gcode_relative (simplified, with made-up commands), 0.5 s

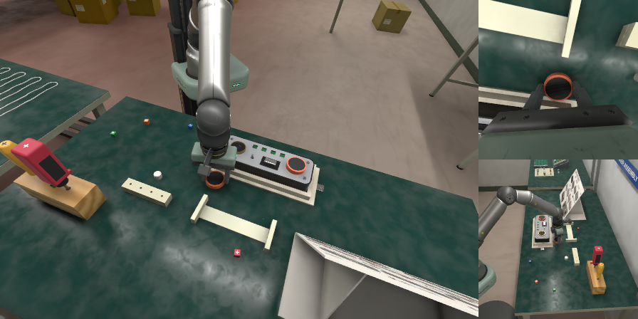R 588 -225 20, 0 0 -100, -60 -80 0, 57. Base. Camera 933 -393 550, -53 38 -76, 52 85 6

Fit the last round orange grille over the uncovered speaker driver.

G91 G1 X-20.1 Y48.1 Z75.4 A0.0 B-0.1 C-0.5 S46.8
